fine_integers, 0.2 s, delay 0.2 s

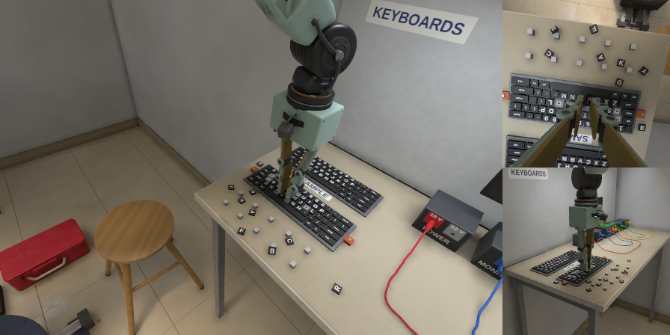R 919 -386 40, 0 0 -100, 0 100 0, 15. Base. Camera 506 -639 495, 56 52 -65, 73 -68 8
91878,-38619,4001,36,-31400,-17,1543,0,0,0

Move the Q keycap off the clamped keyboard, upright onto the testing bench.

91846,-38712,5180,106,-31385,46,969,2,2,-2
